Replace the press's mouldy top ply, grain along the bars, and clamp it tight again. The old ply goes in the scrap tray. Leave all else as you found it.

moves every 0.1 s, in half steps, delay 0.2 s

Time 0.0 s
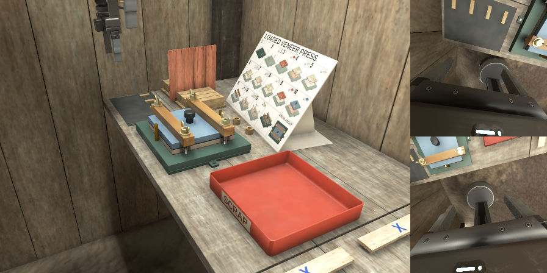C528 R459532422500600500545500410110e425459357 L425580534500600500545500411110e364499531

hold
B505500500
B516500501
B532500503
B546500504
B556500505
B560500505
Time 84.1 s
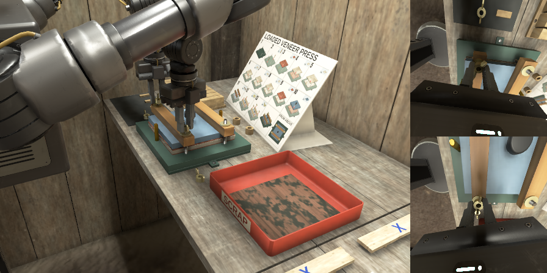C528 R487606452500600500584500555020e510515400 L463606500501600500597499526019e425505538

L498494499500538500500
R500494500500508500500
hold
hold
R500494500500500500512 L498494499500500500512
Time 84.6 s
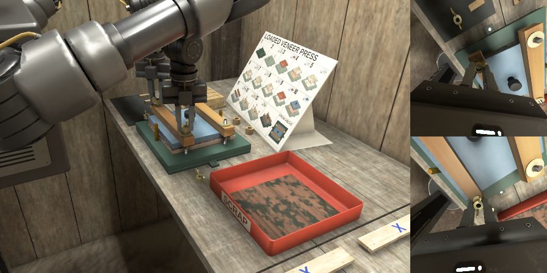C528 R487606452500600500600500509020e510514400 L463606500500600500597500476019e425504537

hold
hold
hold
hold
L500500500
R500488500 L500486500
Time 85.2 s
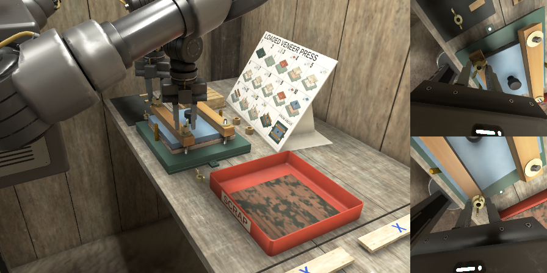C528 R487606452500600500600500509032e510514400 L463605500501600500597499476031e425504537

R501462498 L500462500
R490452509501500498469e483462499 L495454513500500500469
R474466530e474476526 L484470537
R466496540e474496541 L483498545
R479522530e489516532 L488524534
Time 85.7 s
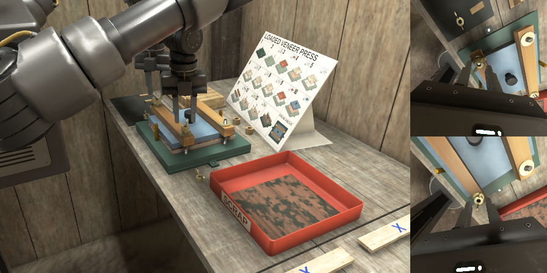C528 R486600453500600500600500509030e509510399 L463599502500600500597500476030e422501537

R507532514499490502500e502518512 L510530513500492500500
R536524507501474503500 L535522495502476501500
R553510499502462501500 L552508481502462501500
R555502484501456498500 L546502468500456500500
R546500469501454498500 L531502457500454500500
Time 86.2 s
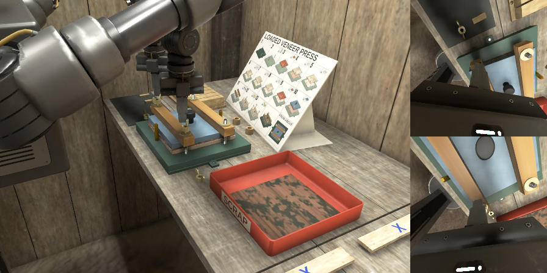C528 R486603459500600500598500519000e506511405 L464603507500600500599500486000e420503540

R529500453500454500500 L512502446500454500500
R507502442500454500500 L489500443500454500500
R487500440500456500500 L467498449501456498500e507494490
R462500456500456500500e501482483 L450498470500456500500e490492504
R446498479498456499500 L441500495498456499500e475494518
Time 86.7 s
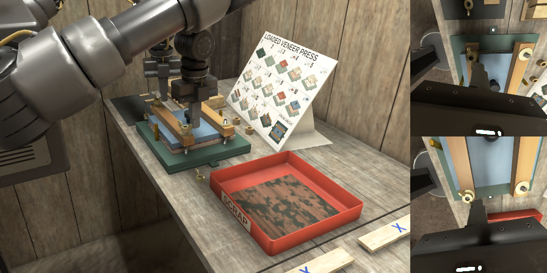C528 R493604450500600500584500554000e510510397 L468604496500600500597500524000e429505534

R440500503498454499500 L444500520498454499500
R446498525500454500500 L457500540500454500500
R460500542500454500500 L478500552500454500500
R482500553500456500500 L500502556499456502500
R504500556500456500500 L522502551500456500500
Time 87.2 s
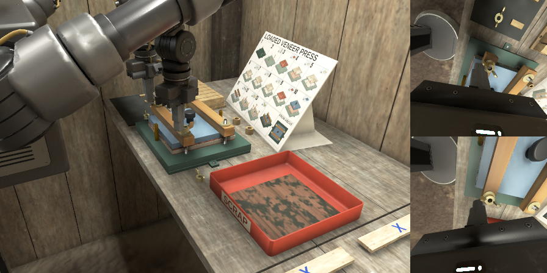C528 R482604448501600500558500581000e508507398 L457604498500600500582499558000e424504538

R529500549500456500500 L542500540500456500500
R546500535502454501500 L555500519500454500500
R557500514502456501500 L559500495500456500500
R556500487500456500500e510488476 L550500469500456500500e545500467
R550500465500456500500e513484464 L536500450503456499500
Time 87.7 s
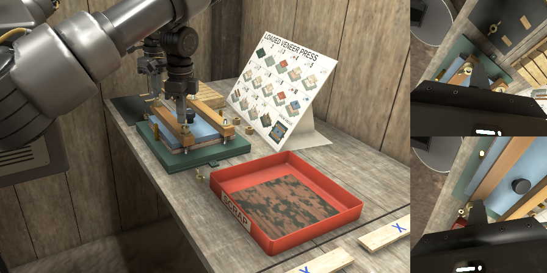C528 R486604459500600500524500597000e503507406 L464604507500600500555501584000e421507542

R530500450500454500500 L512500442501454498500
R507502442500454500500 L488500443501454498500
R484500445501454498500 L468500454498456499500
R462500456501454498500 L450500470500456500500
R447500475500454500500 L444500494500456500500
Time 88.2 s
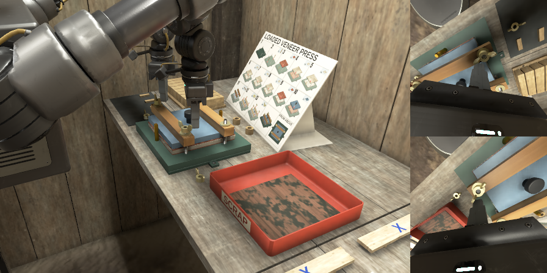C528 R493604450500600500487500599000e506504398 L468604496500600501520499598000e429507536

R442500499498456499500 L444500520500454500500
R447498523498456499500 L457500540498454499500e455498535
R458498543498456499500 L475500554498454499500e455502533
R482500553499454502500 L500500556499456502500
R502500557499454502500 L521500552499456502500
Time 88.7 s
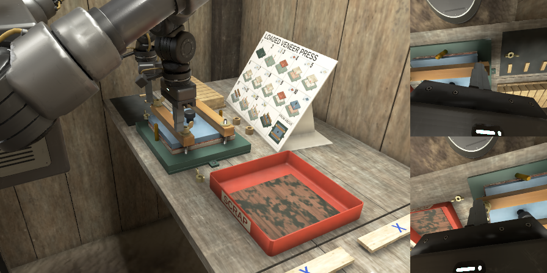C528 R482604448501600500452500588000e504502399 L457604498501600500483500599000e424507540

R527502549502454501500e483500525 L541500537500456500500
R546500535502456501500 L556502517502454501500
R557500514502456501500 L557500494502454501500
R557500488500456500500 L552500470500456500500
R547502466500454500500 L535500454501456498500
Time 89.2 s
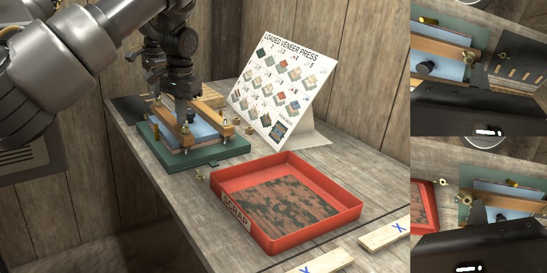C528 R485604459500600500423500563000e499502406 L464604507500600500448500586000e421509543

R532500451501454498500 L514500443501456498500
R509500443501456498500 L489500443501456498500
R485500444500456500500 L466500453500456500500
R462500456498456499500 L450500470500456500500e492494503
R446500473498454499500 L440500492498454499500e476494516
